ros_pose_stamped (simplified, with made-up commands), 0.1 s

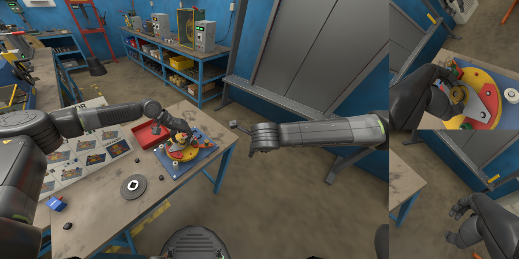R 400 -253 114, 0 0 -100, 75 -67 0, 31, tips 15 24 124, 24 70 126, 6 70 125, -10 40 66, -22 39 60. L 479 62 96, 0 1 -100, -19 98 1, 34, tips 15 -22 124, 24 -71 126, 6 -72 125, -10 -42 60, -22 -40 55. Base. Head 0 45. Camera 74 0 579, 71 0 -71, 0 -100 0
right_pose: {position: {x: 0.3997, y: -0.2530, z: 0.1135}, orientation: {x: 0.913, y: 0.409, z: -0.002, w: 0.001}}
right_gripper: {position: 0.0309}
right_thumb: {thumb_x: 0.0146, thumb_y: 0.0241, thumb_z: 0.1242}
right_index: {index_x: 0.0241, index_y: 0.0702, index_z: 0.1259}
right_middle: {middle_x: 0.0058, middle_y: 0.0698, middle_z: 0.1252}
right_ring: {ring_x: -0.0099, ring_y: 0.0403, ring_z: 0.0660}
right_little: {little_x: -0.0215, little_y: 0.0393, little_z: 0.0598}
left_pose: {position: {x: 0.4792, y: 0.0622, z: 0.0957}, orientation: {x: -0.096, y: 0.995, z: 0.003, w: 0.002}}
left_gripper: {position: 0.0344}
left_thumb: {thumb_x: 0.0153, thumb_y: -0.0219, thumb_z: 0.1240}
left_index: {index_x: 0.0242, index_y: -0.0708, index_z: 0.1255}
left_middle: {middle_x: 0.0064, middle_y: -0.0717, middle_z: 0.1255}
left_ring: {ring_x: -0.0104, ring_y: -0.0415, ring_z: 0.0598}
left_little: {little_x: -0.0217, little_y: -0.0399, little_z: 0.0549}
base: {forward: 0.0000, left: 0.0000, turn_left: 0.000}
head: {pan: -0.001, tilt: 0.786}

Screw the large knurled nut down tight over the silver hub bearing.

right_pose: {position: {x: 0.3998, y: -0.2534, z: 0.1137}, orientation: {x: 0.913, y: 0.408, z: -0.001, w: 0.002}}
right_gripper: {position: 0.0314}
right_thumb: {thumb_x: 0.0141, thumb_y: 0.0239, thumb_z: 0.1247}
right_index: {index_x: 0.0240, index_y: 0.0702, index_z: 0.1259}
right_middle: {middle_x: 0.0058, middle_y: 0.0694, middle_z: 0.1251}
right_little: {little_x: -0.0209, little_y: 0.0395, little_z: 0.0591}
left_pose: {position: {x: 0.4793, y: 0.0615, z: 0.0966}, orientation: {x: -0.238, y: 0.971, z: 0.000, w: 0.000}}
left_gripper: {position: 0.0342}
left_thumb: {thumb_x: 0.0152, thumb_y: -0.0219, thumb_z: 0.1240}
left_index: {index_x: 0.0241, index_y: -0.0706, index_z: 0.1256}
left_ring: {ring_x: -0.0104, ring_y: -0.0420, ring_z: 0.0609}
left_little: {little_x: -0.0212, little_y: -0.0398, little_z: 0.0561}
